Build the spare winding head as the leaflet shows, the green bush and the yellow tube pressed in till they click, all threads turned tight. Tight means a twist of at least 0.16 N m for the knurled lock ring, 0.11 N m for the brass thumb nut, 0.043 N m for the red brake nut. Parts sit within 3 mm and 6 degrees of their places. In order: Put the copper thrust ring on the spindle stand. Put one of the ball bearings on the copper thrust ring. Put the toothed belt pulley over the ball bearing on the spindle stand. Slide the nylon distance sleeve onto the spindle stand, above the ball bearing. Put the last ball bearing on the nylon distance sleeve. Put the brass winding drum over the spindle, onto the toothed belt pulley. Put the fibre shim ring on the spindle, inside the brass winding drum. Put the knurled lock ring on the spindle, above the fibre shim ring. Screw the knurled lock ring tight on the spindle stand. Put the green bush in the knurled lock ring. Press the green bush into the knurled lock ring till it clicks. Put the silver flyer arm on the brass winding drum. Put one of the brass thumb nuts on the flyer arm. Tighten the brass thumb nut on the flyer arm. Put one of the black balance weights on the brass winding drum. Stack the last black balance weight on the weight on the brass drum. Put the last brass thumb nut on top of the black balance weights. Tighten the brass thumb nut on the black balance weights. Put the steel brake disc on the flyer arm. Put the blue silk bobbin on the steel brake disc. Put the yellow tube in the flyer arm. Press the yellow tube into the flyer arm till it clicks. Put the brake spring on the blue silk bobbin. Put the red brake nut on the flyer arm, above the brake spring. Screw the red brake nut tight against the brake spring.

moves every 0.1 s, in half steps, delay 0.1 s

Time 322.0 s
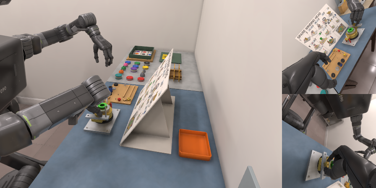C530 R458614408529586541420498560008t515530624i516563624m507543574r490540566l479539559e417571317 L451594496500600500418500558061t515491624i524415626m506415625r490460566l479460559e380573561

Rt500509498i501491498m500500497r500500497l500500498
Rt501512497i502489497
R498498500t501512497i502489497m500500497r500500497l501501497
R498498500500502500500t501513497m500500497r500500497
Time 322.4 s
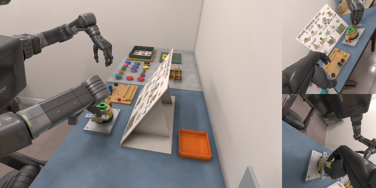C530 R458613408529587541420498560006t515531624i516561624m506543571r490540563l479539557e417571317 L451594496500600500418500558061t515491624i524415626m506415625r490460566l479460559e380573561

Rt501511497i501491497m500500497l501501498
R498500500500508500500t501509498i500494499m500500497r500500497l500500498
R498500502500522500500t501507498i500496499m500500497l500500498
R496498503500536500500t501506498i500496499m500500497r500501498l500500498
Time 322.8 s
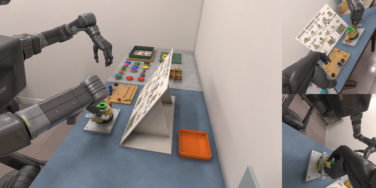C530 R458614408530587540423498563007t515531624i516561625m507544567r490540559l479540554e417571317 L451594496500600500419500558061t515491624i524415626m506415625r490460566l479460559e380573561

R496500503500548500500t501507498i501494498m500501498l500501498e475480474
R496500503500554500500t501508498m500501498r499501498
R496498503500556500500
R496498503500558500500r500501499
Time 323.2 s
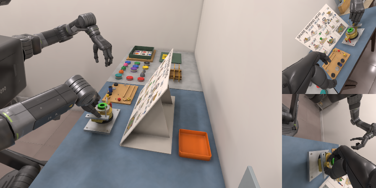C530 R458614408542587527448498586007t515531624i516561625m507545564r490541557l478541552e412568312 L451594496500600500419500558061t515491624i524415626m506415625r490460566l479460559e380573561

R497500505500558500500t501508498i501493498
R497500505500556500500r500501499
R497498505500554500500t501509498i501492498m500501499r499501499
R499498504500554500500t502510497i501491497
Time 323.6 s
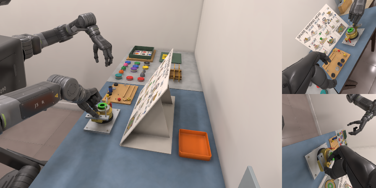C530 R458614409549587508486499599007t515531624i516561625m507545563r490542556l478541551e409560311 L451594496500600500418500558061t515491624i524415626m506415625r490460566l479460559e380573561

R499500504500556500500t502511497
R501500504500558500500
R501498504502558500500t503512496i502490497
R502498502502560498500t503513496i502489497
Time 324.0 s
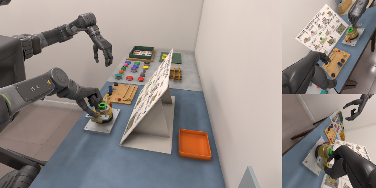C530 R458614409548587488525499597007t514531624i516561624m507546562r489543556l478541551e413557315 L451594496500600500418500558061t515491624i524415626m506415625r490460566l479460559e380573561

R502498502502560498500
R501498504500558500500
R501498504500556500500
R502498502500558500500
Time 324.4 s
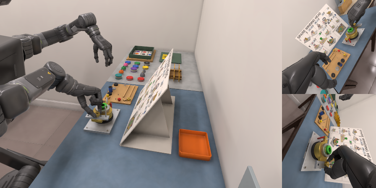C530 R458614409540587470562499579006t515532624i516561625m507546562r489543556l478541551e421557324 L451594496500600500418500558061t515491624i524415626m506415625r490460566l479460559e380573561

R502498502500558500500e536486575
R502498502500556500500
R502498500500548500500
R502498500500538500500t502508498i501493498
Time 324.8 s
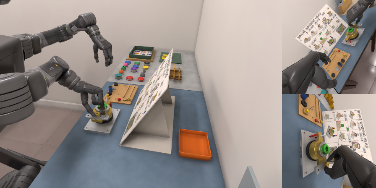C530 R459614409525587458587498549006t515532624i516561625m507546562r489543556l478541551e428555338 L451594496500600500419500558061t515491624i524415626m506415625r490460566l479460559e380573561

R500498498498522500500t500502500i500498500
R498498498498510500500t500499500i500501500
Rt500499500i500501500
Rt500498500i500502500
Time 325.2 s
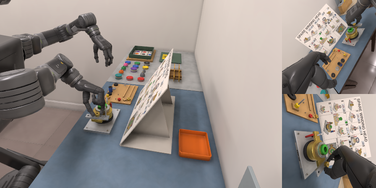C530 R459614409519587454593499535009t515530624i516562625m507546562r489543556l478541551e431556344 L451594496500600500418500558061t515491624i524415626m506415625r490460566l479460559e380573561

hold
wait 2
R498498498502484498500t501499500i500502500m500499505r500500503l500499502
R497498496502468498500t500498500i499503500m500499506r500499503l500498505
R495498495500452500500t500498500m500500506r500498507l500499504
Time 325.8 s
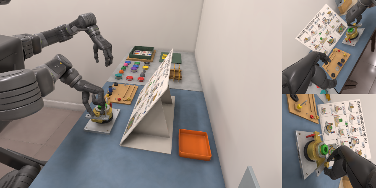C530 R459614409522587455591498542012t515528624i516565625m507545565r490542558l478541553e431556343 L451594496500600500419500558061t515491624i524415626m506415625r490460566l479460559e380573561

R493498493500442500500m499501504r500499504e467498431
R493498493500436500500m500500502r500501503l501500502
R495498495500434500500m500500502r500500502
R495498495500434500500m500500502l500500502
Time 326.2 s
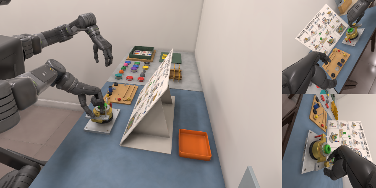C530 R458613409538586467566499575014t515527624i515567625m506545570r490541563l478540557e424556330 L451594496500600500419500558061t515491624i524415626m506415625r490460566l479460559e380573561

R495500493502434502500m500500502r500500502l500500502
R497500492502434502500m500500502r500500502
R499498492500436502500e457490453
R499498492500438500500r500499501
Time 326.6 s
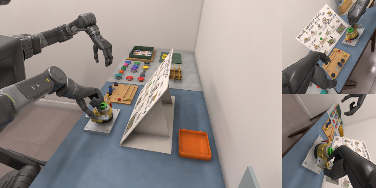C530 R458614409548587488525499597014t515527624i515567625m507545572r490541566l478540559e415559316 L451594496500600500419500558061t515491624i524415626m506415625r490460566l479460559e380573561

R499496494502442500500m500499501l501499501
R499498494502444500500
R501496494500446498500m500499501e495536487
R501498494500442500500
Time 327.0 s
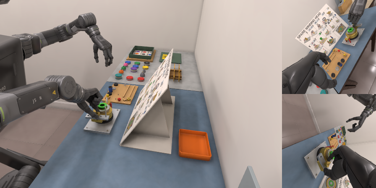C530 R458614408549587509485499599014t515527624i515567625m507544574r490540566l479539560e409557311 L451594496500600500418500558061t515491624i524415626m506415625r490460566l479460559e379573561

R499500494500438500500
R501496496502434500500
R499498496500434500500
R499498496500436500500
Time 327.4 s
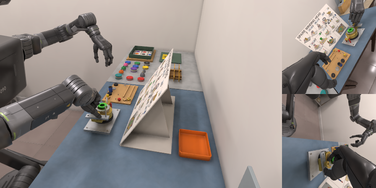C530 R459614408540587529445498583014t515527624i515567625m507543574r490540566l479539560e411567311 L451594496500600500419500558061t515491624i524415626m506415625r490460566l479460559e380573561

R500498498500446500500t501504499i501496499m500500499r500500499l500500499
R500498498502462500500t500500501i500499500m499500500l500501500
R500498498500482500500t500501500i500499500
R498498498500494500500t500505499i500495499m500500499r500500499l500500499
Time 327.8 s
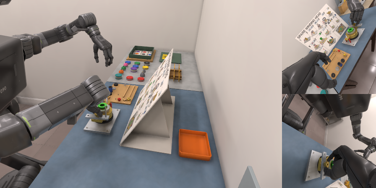C530 R458613408529587541420498561012t515528624i516565625m506543574r490540566l478539559e417572317 L451594496500600500418500558061t515491624i524415626m506415625r490460566l479460559e380573561

Rt501500500i499501500m500500501r500500501l501500500
Rt500504499i500497499m500501500r500500499l501500500
Rt501508499i501494499m500500497r500500497l500500498
R500500498t501511497i502490497l500500497e500492500
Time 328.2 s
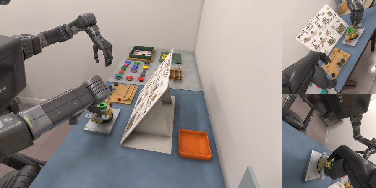C530 R458613408528587541420498560008t515530624i515563624m506544573r490540565l479539559e418572318 L451594496500600500419500558061t515491624i524415626m506415625r490460566l479460559e380573561

R498500498500502498500t501512497i501491498m500500497r500500497
R498500498m500500497r500500497l501501498
R498500498500502500500t501512497i501490497m500500497l501501498
R498500500500514500500i502489497m500500497r500500497l501501498
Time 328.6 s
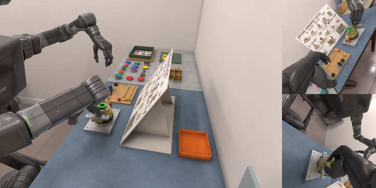C530 R458614408529587541420498560005t515532624i516561624m506544569r490540561l479540556e417571317 L451594496500600500418500558061t515491624i524415626m506415625r490460566l479460559e380573561

R496500503500530500500m500500497l500500498
R496500501500544500500m500500497r500501497l500500498
R496500503500552500500t502513496m500500497l500500498
R496500503500556500500e473468476
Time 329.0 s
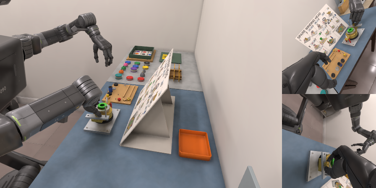C530 R458614408537587533436498577005t514532624i516561625m506544565r490540558l479540553e414570314 L451594496500600500419500558061t515491624i524415626m506415625r490460566l479460559e380573561

R496500503500558500500t503513496m500501498r500501499l500501498
R496500503500558500500
R497500505500558500500
R497500505500558500500r500501499
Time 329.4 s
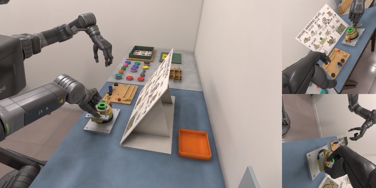C530 R458614408547587515471499596005t515533624i516561625m506545563r490541557l478541551e410563311 L451594496500600500419500558061t515491624i524415626m506415625r490460566l479460559e380573561

R497500505500556500500e506476511
R499500504500556500500
R499500504500558500500
R501500504500558498500
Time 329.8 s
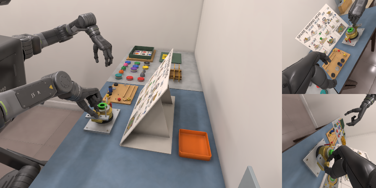C530 R458614409549587496511499599005t515532624i516561625m506545563r490542556l478541551e411558313 L451594496500600500418500558061t515491624i524415626m506415625r490460566l479460559e380573561

R501500504500558498500
R501500504500560498500
R503500504500560498500
R503500504500558500500e543488565
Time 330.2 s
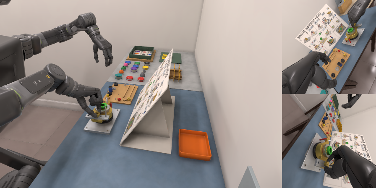C530 R458614409544587477550499587005t515532624i516561625m506545563r490542556l478541551e418558320 L451594496500600500419500558061t515491624i524415626m506415625r490460566l479460559e380573561

R503498504500558500500
R502500502500558500500
R502500502500558498500
R502500502498554500500
